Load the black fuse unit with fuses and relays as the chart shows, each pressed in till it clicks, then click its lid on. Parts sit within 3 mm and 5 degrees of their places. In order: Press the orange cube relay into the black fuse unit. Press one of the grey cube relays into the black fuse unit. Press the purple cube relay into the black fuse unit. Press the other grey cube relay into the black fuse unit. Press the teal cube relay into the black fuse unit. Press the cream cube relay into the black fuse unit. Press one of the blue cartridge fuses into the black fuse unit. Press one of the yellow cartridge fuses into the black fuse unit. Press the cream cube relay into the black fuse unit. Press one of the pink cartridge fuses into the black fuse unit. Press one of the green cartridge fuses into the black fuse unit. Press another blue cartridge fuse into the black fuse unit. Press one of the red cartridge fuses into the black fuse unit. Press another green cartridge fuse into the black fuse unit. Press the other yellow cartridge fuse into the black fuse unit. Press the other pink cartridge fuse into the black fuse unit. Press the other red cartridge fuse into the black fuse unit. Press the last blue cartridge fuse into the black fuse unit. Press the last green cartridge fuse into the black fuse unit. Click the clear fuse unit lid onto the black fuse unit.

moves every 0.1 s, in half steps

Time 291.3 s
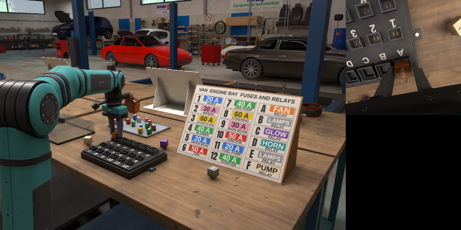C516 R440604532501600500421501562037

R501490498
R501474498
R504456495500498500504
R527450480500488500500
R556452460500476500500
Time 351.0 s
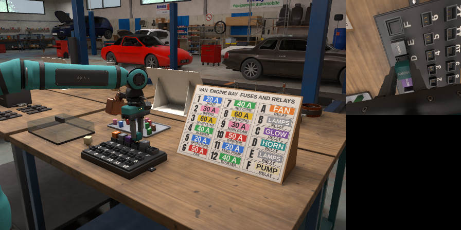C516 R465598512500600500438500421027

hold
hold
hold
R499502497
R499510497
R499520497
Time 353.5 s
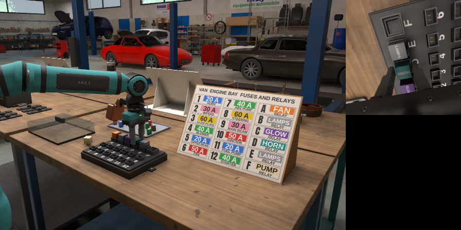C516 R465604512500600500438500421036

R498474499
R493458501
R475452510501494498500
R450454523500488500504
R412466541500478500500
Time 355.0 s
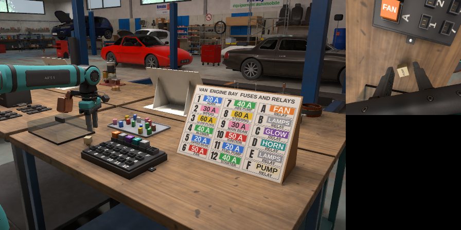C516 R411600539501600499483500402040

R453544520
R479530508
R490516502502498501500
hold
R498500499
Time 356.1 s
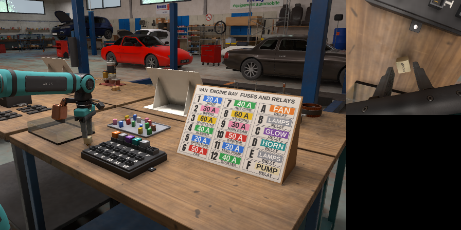C516 R405609542500600500487500401040

R499540497500504500500
R498524499
R499512497
hold
R499500497500500500460
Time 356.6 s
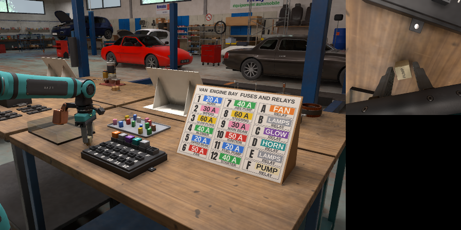C516 R405614542500600500485500401040

hold
R498498499
hold
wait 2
R501472498
R504444497
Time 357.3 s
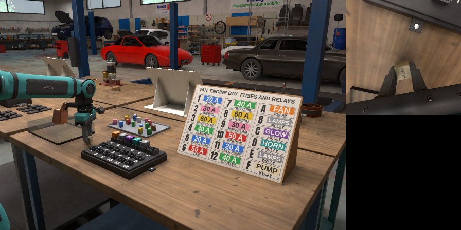C516 R405612542500600500485500401027

R516406490500504500500
R532380480500508500500
R562376463500512500500
R589390447500518500500
R616420433500522500500
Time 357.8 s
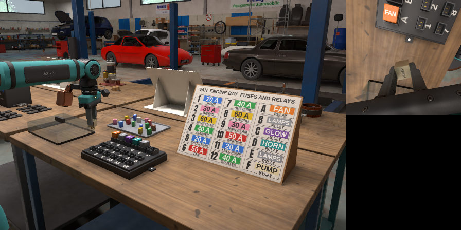C516 R415591536500600501478501402027

R631446424498526499500
R639470420498528499500
R645484418499530497500
R648494415499530497500
R648498415497530496500
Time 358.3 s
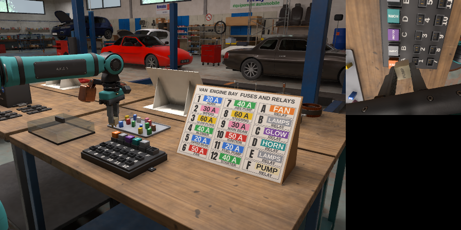C516 R443586521499600501460501408027

R646502414497530496500
R646504414497530496500
R646514414499528497500
R642526419498528499500
R621544431498524499500
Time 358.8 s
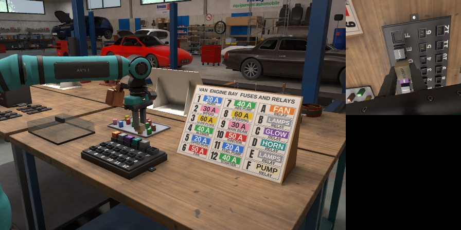C516 R471588505500600501444500417027

R592558446498518499500
R556558465499512497500
R529548480
R511532492
hold
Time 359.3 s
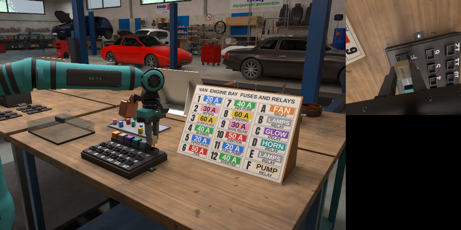C516 R481598500500600500438500422027

hold
hold
hold
R498506499
R498512499499500502500
R496522498
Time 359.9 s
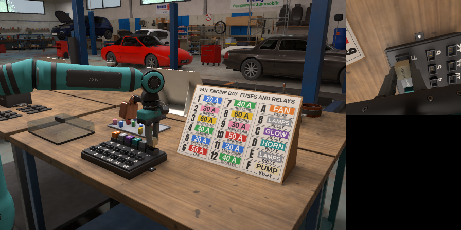C516 R481599500501600500438500422027

R496528498
R496530498
R498530499
R497526501
R497526501
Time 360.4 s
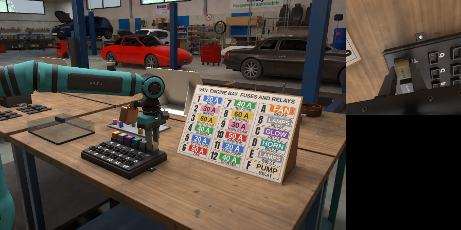C516 R481604500500600500438500422027

hold
R497516501500500500500
R497504501
R497496501
hold
R498494499
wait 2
R497498501500500500510
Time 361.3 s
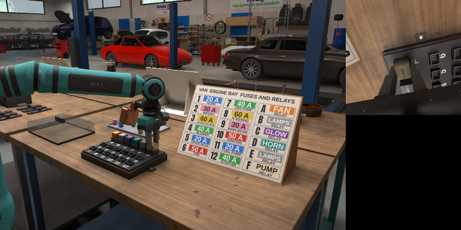C516 R481605500500600499438500422027

R497500501500500500509
hold
R496498498
R496494498
R496488498
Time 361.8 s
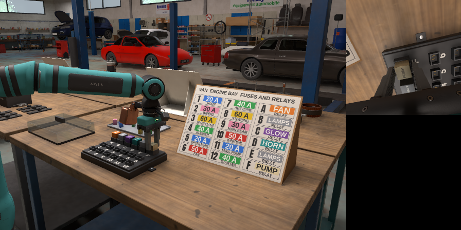C516 R481605500500600499438500422036

R498472499
R497456505500502500488
R491450533500508500500
R481450568501518498500
R468460611501530498500
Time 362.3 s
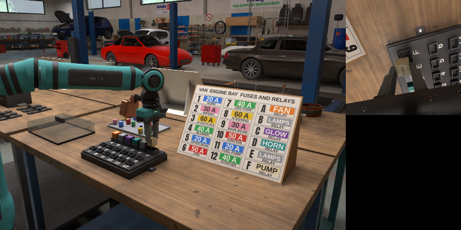C516 R480597505500600499434499425028

R462482641503538499494
R456496660502544501500
R453506670504546502500
R453508670502546501500
R453508670503546499500
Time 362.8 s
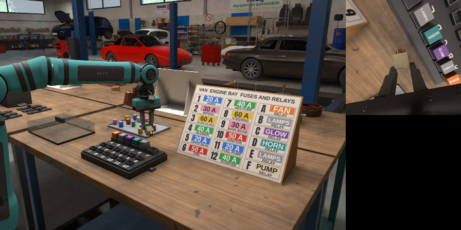C516 R472597536500600499415500448027

R453510670503548499500
R452512672503548499500
R452514672502548501500
R454518668502546501500
R457524657502544501500
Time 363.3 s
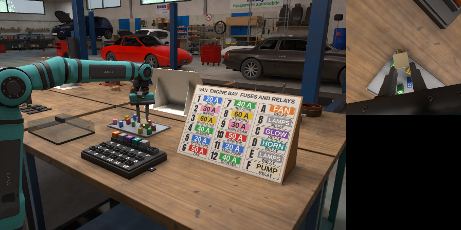C516 R463600570500600499403500478027

R463530640502538501500
R471536604503528499500
R483538565503518499500
R490528531
R495516511502504501500
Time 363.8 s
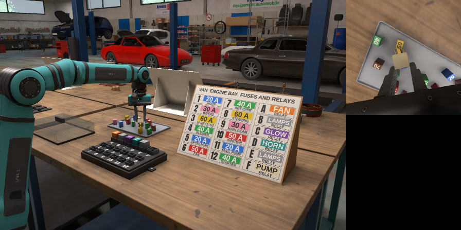C516 R459606586501600499400501493028

R498510504
hold
hold
hold
R499498497500500500500
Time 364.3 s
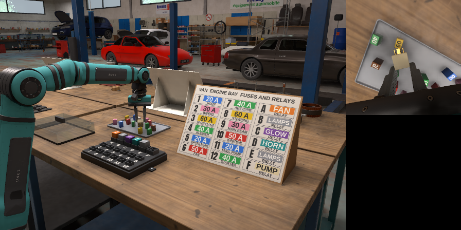C516 R459606587500600499400500493027

hold
hold
hold
R501500498502518501510
R501500498502540501503
R501500498502572501500
